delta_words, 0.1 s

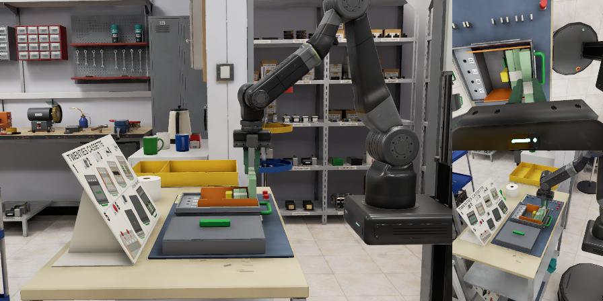R 74 256 1398, -1 100 5, 100 1 -1, 19. Base. Camera 413, 0 14 99, 100 1 0

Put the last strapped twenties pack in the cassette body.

R left 2 down 10 away 3 tipnear 2 close 19 B500500500
